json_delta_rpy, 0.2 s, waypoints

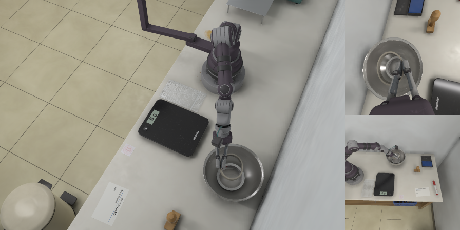R 388 148 130, 53 25 -81, 42 -91 -1, 3. Camera 759 216 1066, -42 -26 -87, -46 89 -4

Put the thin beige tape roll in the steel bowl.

{"arm": {"position": {"x": -3.0, "y": 7.7, "z": -2.4}, "rotation": {"roll": -0.3, "pitch": 0.2, "yaw": 1.4}, "grip": 0.00}}
